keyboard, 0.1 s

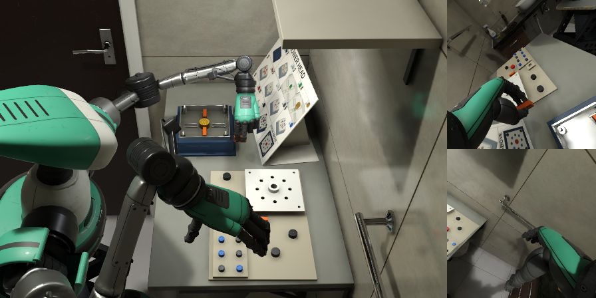R 8 669 491, 0 100 0, 100 0 1, 96, tips 15 -12 123, 21 106 124, 4 106 125, -13 107 122, -28 104 102. L 61 1033 1148, 0 100 -3, -2 3 100, 7, tips 15 -36 124, 24 -59 125, 6 -59 125, -10 -43 56, -22 -42 51. Base. Camera 1154, 1 69 72, 100 -1 0

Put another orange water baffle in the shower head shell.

L> a10 r1 w20 x7
